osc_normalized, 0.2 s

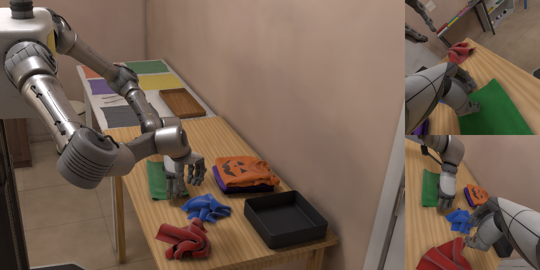R 509 -265 954, 0 0 -100, 71 71 0, 34, tips 14 25 134, 25 75 136, 6 76 135, -11 76 132. L 489 -74 806, 0 4 -100, 0 100 4, 35, tips 14 -25 134, 25 -77 135, 7 -76 135, -11 -77 131. Base. Camera 229 -1492 1747, 23 87 -44, 97 -24 4

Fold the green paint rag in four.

[0.000, 0.000, 0.000, 0.000, 0.000, 0.000, 0.35, 0.000, 0.000, 0.000, 0.000, 0.000, 0.000, 0.000, 0.000, 0.000, 0.000, 0.000, 0.000, 0.002, -0.001, -0.045, 0.000, 0.000, 0.000, 0.33, 0.000, 0.000, 0.000, 0.000, 0.000, 0.000, 0.000, 0.000, 0.000, 0.000, 0.000, 0.000, 0.000, 0.000, 0.000]
